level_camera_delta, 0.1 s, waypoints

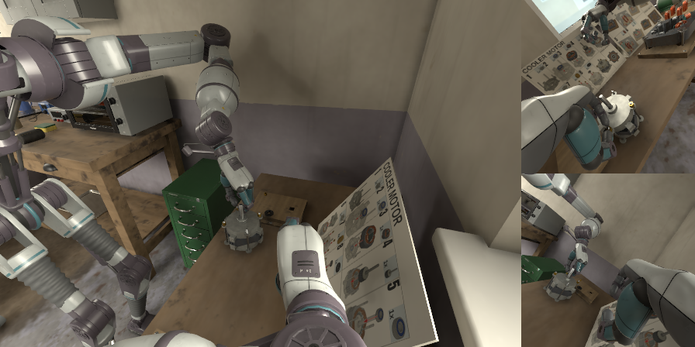R 46 366 295, 7 82 56, 10 -57 82, 19, tips 24 31 133, 25 86 135, 8 54 93. L -84 458 577, 0 100 0, -69 0 72, 3, tips 25 -41 133, 28 -74 135, 9 -54 82. Base. Camera 535, -2 51 86, 100 4 0

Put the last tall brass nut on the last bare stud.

R499501500499501501500t500499500i500500500m500501500 L503483504500500500499t500500500i499499501m500500508 B501500500
